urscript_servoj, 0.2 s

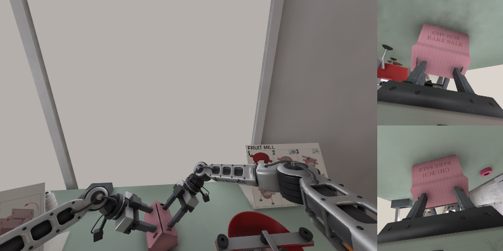R joints 77 37 -98 71 -48 55 -80, 518 -97 92, -4 71 -71, -100 -6 0, 66. L joints 67 24 -79 75 -78 52 -49, 516 -32 104, 4 -71 -71, 100 6 0, 66. Torso joints 432. Base. Camera 127 -33 554, 90 -34 -27, -35 -94 0
servoj([1.3508, 0.6492, -1.7063, 1.2409, -0.8306, 0.9642, -1.4027]) # right
rq_move(102) # right
servoj([1.1673, 0.4124, -1.3811, 1.3113, -1.3667, 0.9004, -0.8556]) # left
rq_move(103) # left
set_torso([0.432])
set_base([0.000, 0.000, 0.0000])

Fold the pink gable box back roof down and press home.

servoj([1.3492, 0.6470, -1.7065, 1.2372, -0.8303, 0.9654, -1.4042]) # right
servoj([1.1628, 0.3998, -1.3839, 1.2976, -1.3697, 0.8969, -0.8583]) # left
